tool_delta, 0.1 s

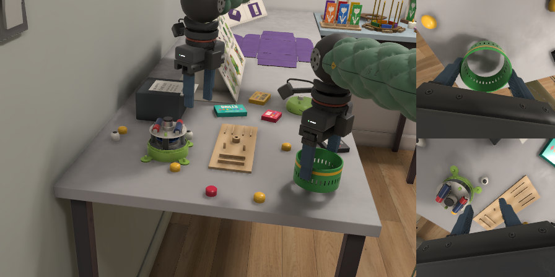R -5 362 917, -1 100 0, 64 0 77, 52. L 232 422 749, 0 100 0, 66 0 75, 87. Camera 474, 2 45 89, 100 -4 0

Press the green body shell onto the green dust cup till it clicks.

R489550502500499514540 L504499494500500500498
